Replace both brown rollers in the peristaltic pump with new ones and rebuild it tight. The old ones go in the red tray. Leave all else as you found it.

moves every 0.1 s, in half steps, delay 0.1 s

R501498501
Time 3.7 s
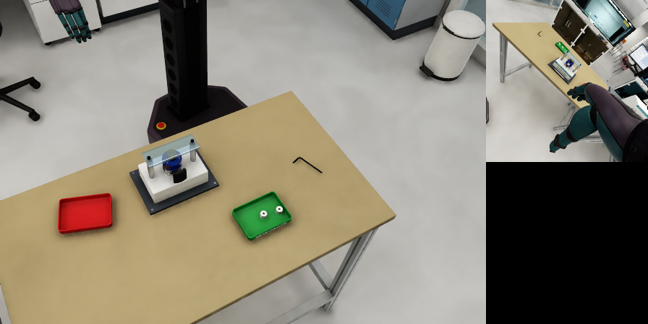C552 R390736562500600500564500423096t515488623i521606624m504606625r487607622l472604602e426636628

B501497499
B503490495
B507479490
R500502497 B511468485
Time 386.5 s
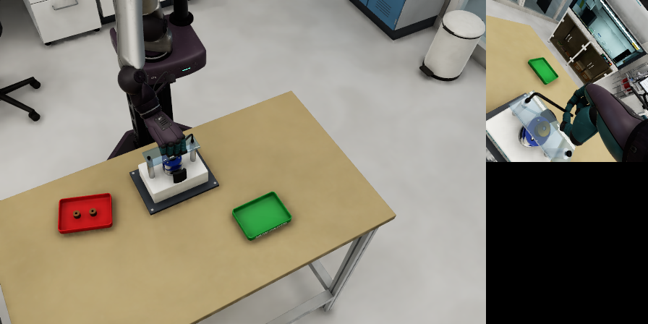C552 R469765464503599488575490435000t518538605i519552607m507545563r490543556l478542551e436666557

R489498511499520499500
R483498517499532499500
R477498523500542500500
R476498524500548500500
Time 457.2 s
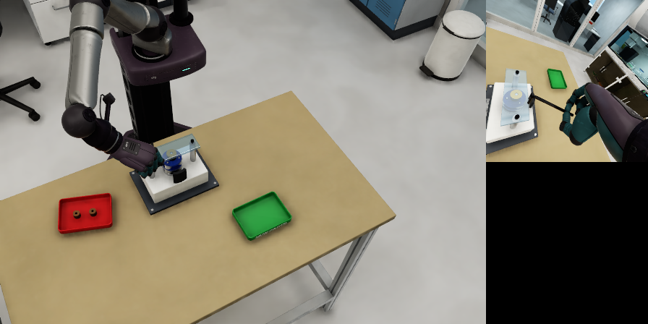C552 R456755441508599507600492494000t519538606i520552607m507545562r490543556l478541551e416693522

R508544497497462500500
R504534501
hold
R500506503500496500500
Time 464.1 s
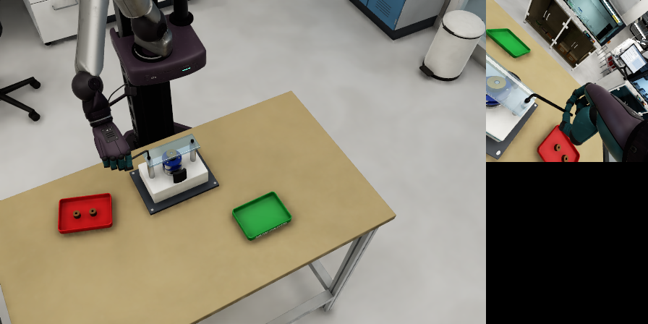C552 R435765452499599488552491415000t519538606i520552607m507545562r490543556l478541551e420669554

R492500511500516500500
R494500509500512500500
R496502504500504500500
R501500499500494500500
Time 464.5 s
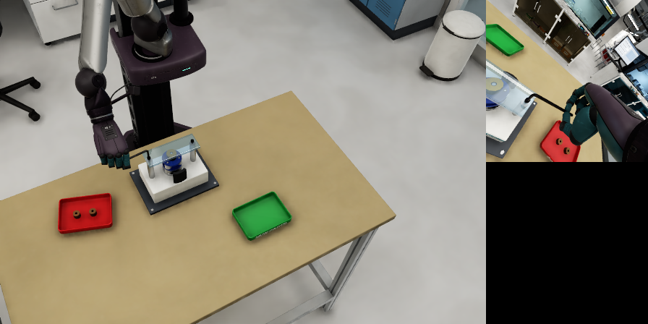C552 R434765453498599489547491412000t519538606i520552607m507545562r490543556l478541551e422668556

R504500493500484500500
R508498489500478500500
R508498491500480500500
R504498496
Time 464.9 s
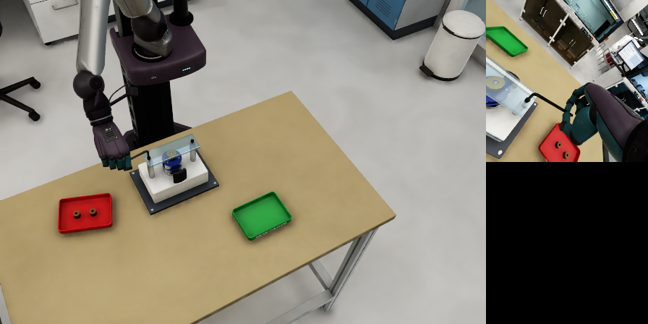C552 R435765451499599489555491417000t519538606i520552607m507545562r490543556l478541551e419670553

R499498504499502499500
R493498510499516499500
R487498518500528500500
R485500524500538500500
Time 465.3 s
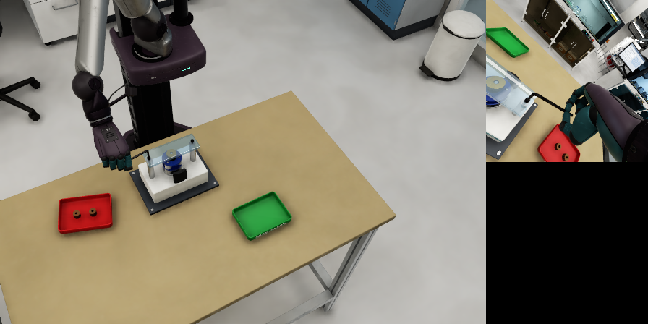C552 R435765452499599488551491414000t519538606i520552607m507545562r490543556l478541551e420669554

R485498530500544500500
R485498533500548500500
R485498535500550500500
R486498537499550501500
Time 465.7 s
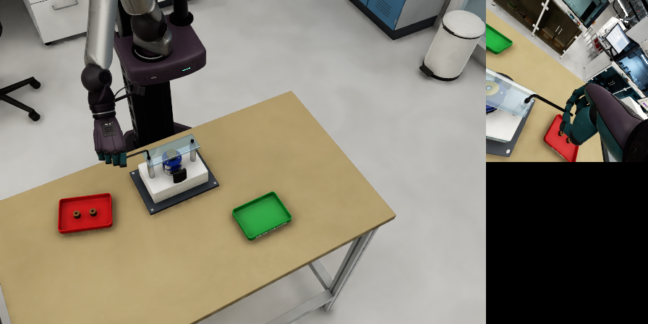C552 R432765456496599489527491404000t519538606i520552607m507545562r490543556l478541551e428666560

R489498537499548501500
R493498535499546501500
R494498534500542500500
R496498530500538500500
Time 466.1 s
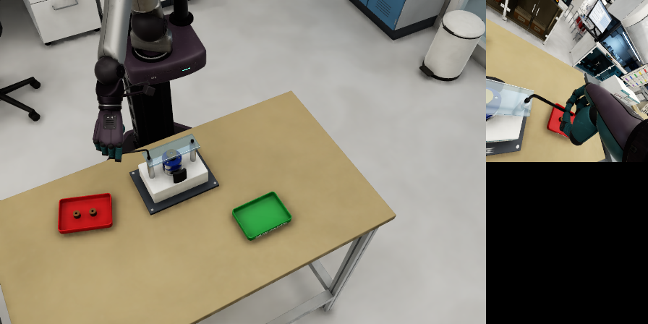C552 R431765461493599490502490400000t519538606i520552607m507545562r490543556l478541551e440663564

R497498523500530500500
R499498516
hold
hold
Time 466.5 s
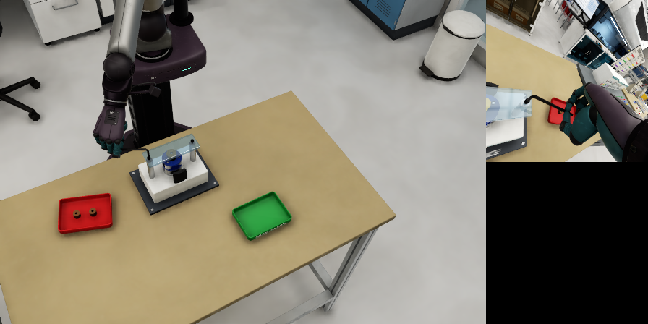C552 R430765464492599491489490401000t519538606i520552607m507545562r490543556l478541551e447663566

hold
hold
R497502500501492501500
R497502494501484501500
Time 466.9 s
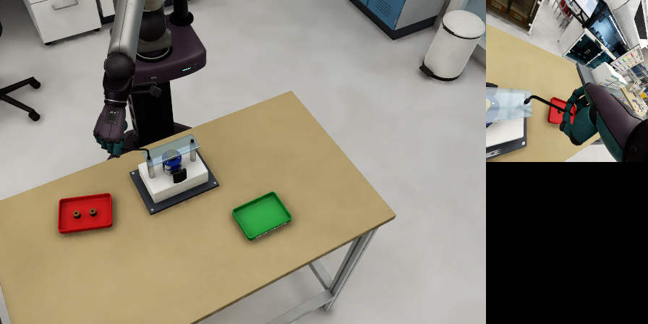C552 R430765464492599491489490401000t519538606i520552607m507545562r490543556l478541551e447663566

R497502489500478500500
R499500487500476500500
R500498489500482500500
hold
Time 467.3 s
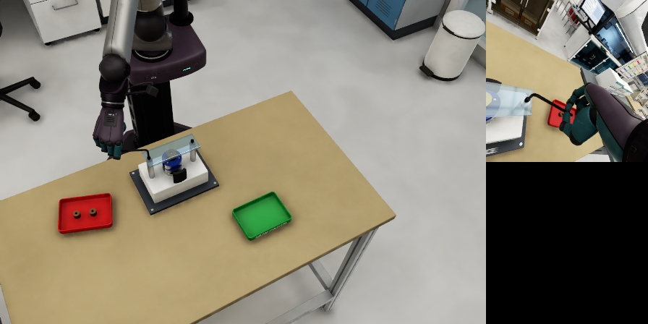C552 R430765462493599491500491400000t519538606i520552607m507545562r490543556l478541551e441663564

hold
hold
hold
hold
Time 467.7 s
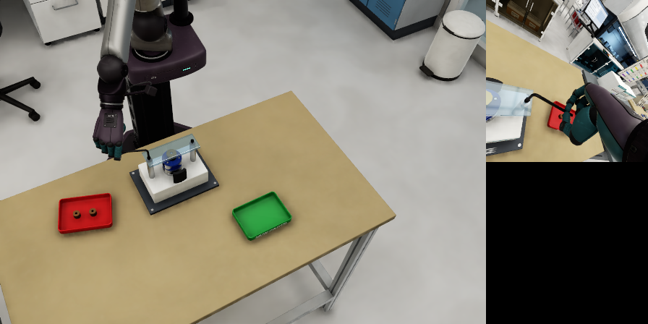C552 R431765461493599491502491400000t519538606i520552607m507545562r490543556l478541551e440664564

hold
hold
R496498501
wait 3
R497498511500512500500
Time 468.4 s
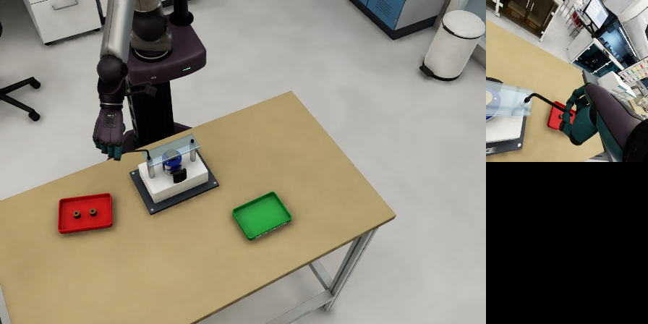C552 R430765461493599491502491400000t519538606i520552607m507545562r490543556l478541551e439664564

R497500520500524500500
R500498525499534499500e555498518
R500498528499538499500e559500520
R502498530500540500500e562502520
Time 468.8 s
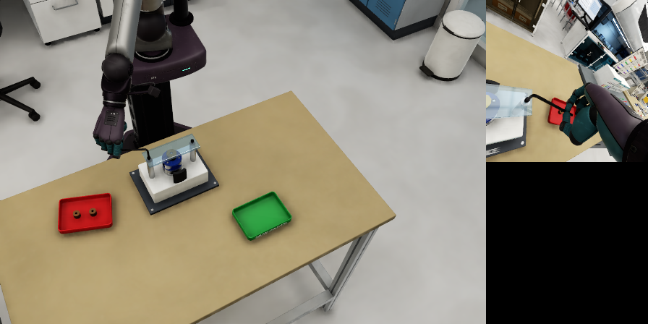C552 R430765465492599492487491401000t519538606i520552607m507545562r490543556l478541551e447663566

R503498531500542500500e567504518
R504498533500546500500e569506518
R506498531500546500500t502507496i501491494m500500501
R509498531500548500500t501504498i500494496m500500502r500500501l500500501
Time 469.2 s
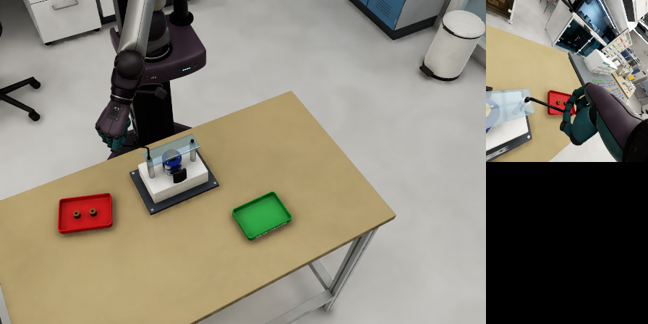C552 R431765470490599494464491407000t518538605i520552608m507545562r490543556l478541551e457664569

R510498530500548500500t501501500i500497498m500499503r500499503l501499502
R513498530499548501500m500499504r500499504l501499503
R514498528499548501500
R516498527499546501500m500500503r500499502l500499502
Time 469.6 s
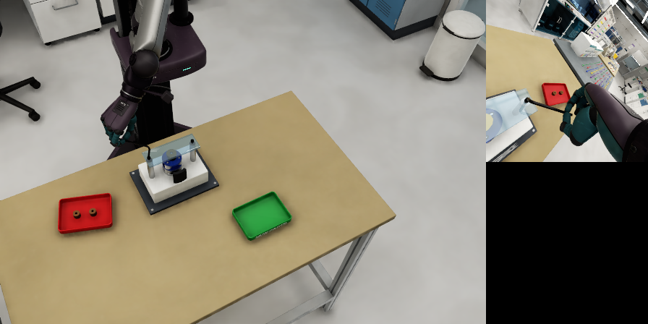C552 R433765475489599497438490422000t518537606i519552608m507544567r490542560l479540554e468666572

R518498527500546500500m500500503r500499502
R518500527500546500500l500500502
R520500525501546501500
R521500524501546501500
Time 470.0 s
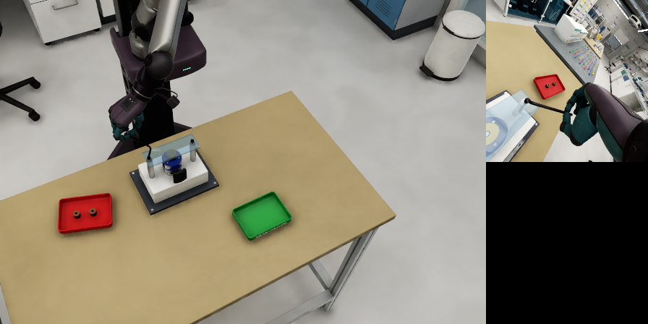C552 R436765479488599499422490438000t518537606i519552608m507544569r490541562l478540556e477670573

R524500521501546499500
R526500520501546499500
R527500518501546499500
R527500515500546500500
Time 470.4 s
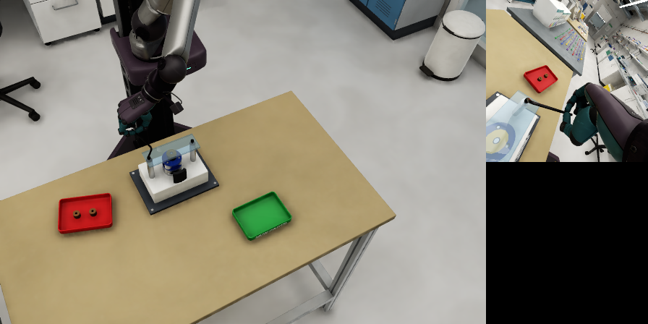C552 R440765482488599502409490460000t518537606i519552608m507544570r490541562l478540556e485674571

R528500514500546500500
R524500513500542500500
R516500507501528499500
R507500504
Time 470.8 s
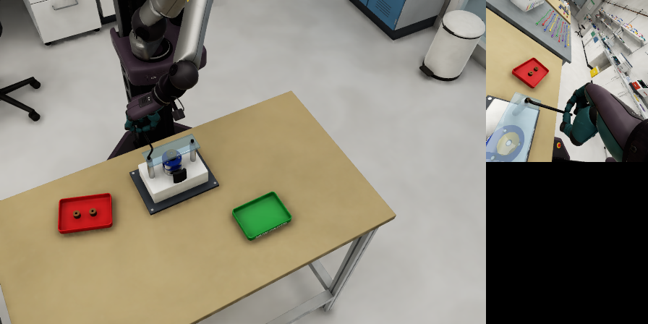C552 R445765484489599505402490482000t518537606i519552608m507544570r490541562l478540556e491678568

hold
hold
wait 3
R494498500
hold
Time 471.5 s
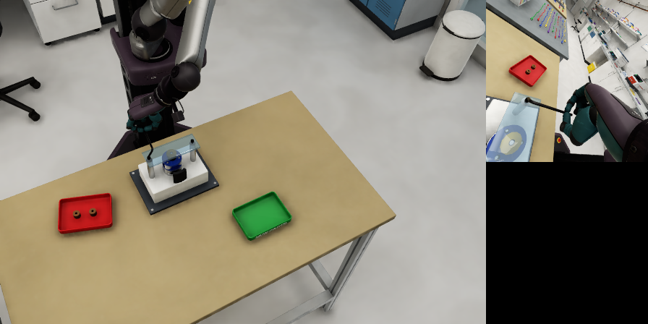C552 R445765484490599505402491484000t518537606i519552608m507544570r490541562l478540556e491679568

hold
R496500501
hold
hold
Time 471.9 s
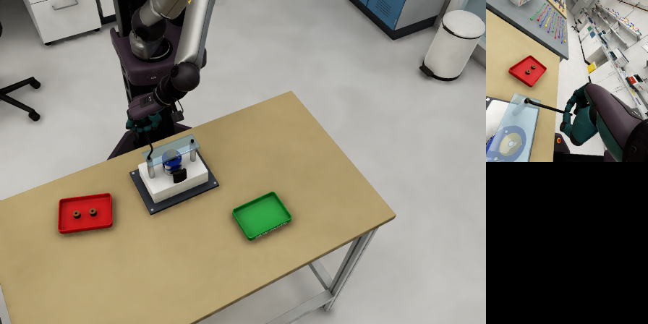C552 R445765484490599505402491484000t518537606i519552608m507544570r490541562l478540556e491679568

R487500499500488500500
R479500496500474500500
R473498493496464499500
R473500493492462497500
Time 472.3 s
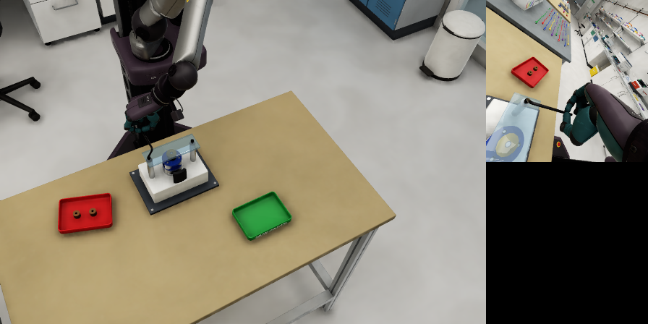C552 R443765483489599504404491473000t518537606i519552608m507544570r490541562l478540556e488677569

R477500492487468496500
R483500492484474493500
R486500494483478492500
R484500496483482489500t500504499i500496498
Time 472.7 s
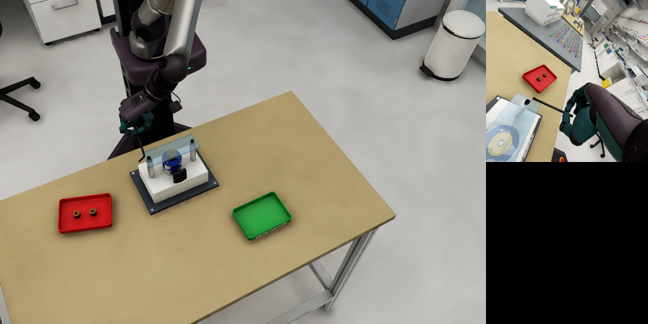C552 R440765481493600495409491458000t519537606i519552608m507544570r490541562l478540556e483673574

R486498497484484490500
R490498496484488490500t500505498i501495497m500500499r500500499l501500499
R497498500486496492500t501506497i502494496
R500498506487506493500
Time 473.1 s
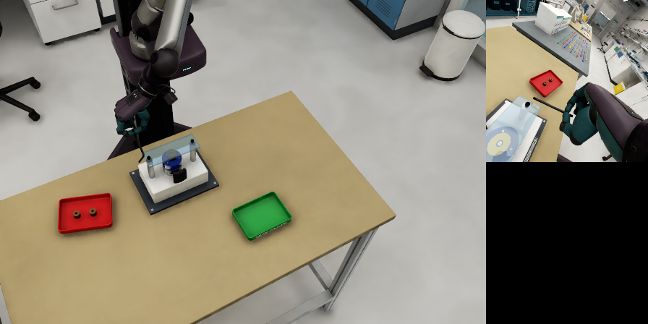C552 R439765480499599486412492453000t519537606i520552608m507544569r490541561l479540555e479670577

R503496506490510493500t501507497i501492495m500500498r500501499l500500499
R503496506491510494500
Rt501509496i500491494r500501498l500501499
hold
